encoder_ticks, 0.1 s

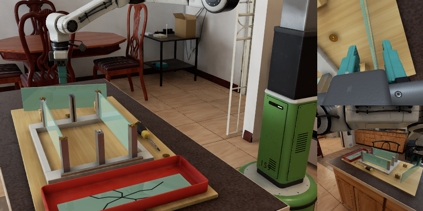R joints 62 93 -112 83 96 -68 33, 862 -304 141, 0 0 -100, -23 -97 0, 39. Torso joints 563. Base. Camera 1110 1123 551, -40 -85 -35, -90 43 1
2749,3111,771,2992,3145,1270,2420,39,563,0,0,2048

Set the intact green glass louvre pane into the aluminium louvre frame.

2748,3093,762,2988,3129,1281,2423,39,563,0,0,2048
